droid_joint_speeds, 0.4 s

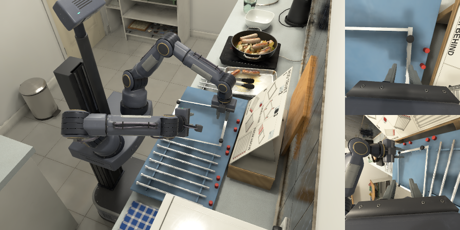R joints 27 22 47 93 15 59 1, 471 -53 277, 9 78 -62, 16 -63 -76, 36. L joints -24 44 -22 70 -6 71 101, 567 148 125, 0 2 -100, 100 2 0, 32. Torso joints 541. Base. Camera 744 -814 1164, -29 62 -73, 92 38 -5

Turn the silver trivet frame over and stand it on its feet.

[0.13, -0.04, 0.06, 0.02, 0.17, 0.08, -0.11, 0.68, 0.05, 0.12, 0.00, -0.19, 0.06, 0.06, 0.08, 0.71, 0.000, 0.000, 0.000, 0.000]
